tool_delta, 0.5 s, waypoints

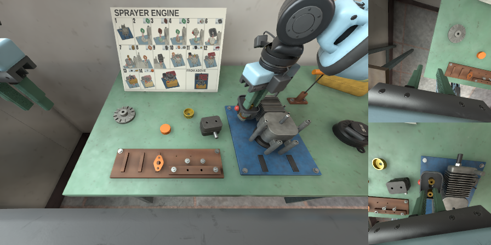R 196 290 277, 0 100 0, 95 0 31, 18. L -319 213 202, 0 100 0, 100 0 0, 36. Base. Head 0 54. Camera 401, 0 81 58, 100 0 0

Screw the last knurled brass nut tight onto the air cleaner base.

R500500501500500376500 L500500500 B500500500
